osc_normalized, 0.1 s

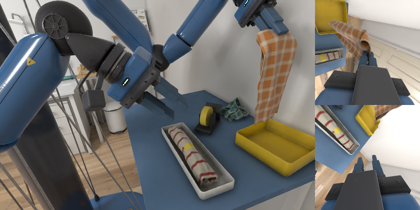R 426 -19 257, 66 29 -70, 72 4 69, 29. L 629 196 364, 46 -55 -69, 44 -53 72, 8. Base. Camera 500 -292 397, -34 84 -42, 94 33 -10

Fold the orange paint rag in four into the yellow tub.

[0.000, 0.000, 0.000, 0.000, 0.000, 0.000, 0.39, 0.000, 0.000, 0.000, 0.000, 0.000, 0.000, 0.89, 0.000, 0.000, 0.000]
